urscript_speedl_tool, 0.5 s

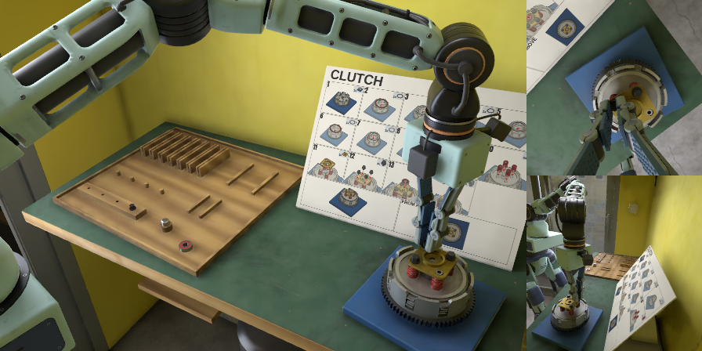R 227 480 551, 0 100 0, 52 0 -85, 9. Base. Camera 610, -3 54 84, 100 6 0

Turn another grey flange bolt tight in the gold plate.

speedl(in_tool([0.001, -0.001, 0.000, -0.01, 0.00, -0.01]), a=5)
rq_move(211)
set_base([0.000, 0.000, 0.000])
